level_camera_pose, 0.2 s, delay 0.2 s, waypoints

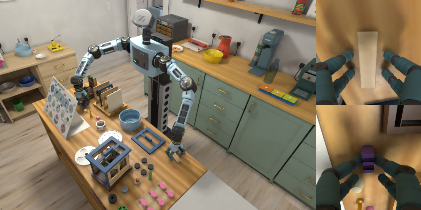R -575 1068 1286, 10 99 -9, 70 0 71, 13, tips 18 -15 131, 19 14 132, -19 25 131, -19 -25 131. L 151 1084 807, 0 100 0, -87 0 -48, 48, tips 19 33 131, 19 -32 131, -19 -32 131, -19 32 131. Base. Camera 1100, 2 63 77, 100 -4 0
R356767572510599491570500571013t500500500i500500500m500500500r500500500 L538771452500600500413500452048t500500500i500500500m500500500r500500500 B500500500

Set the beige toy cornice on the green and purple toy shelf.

R356767572510599491570499572001t500509497i500486495 L538771452500600500413500450028t500486500i500510500m500509501r500490500
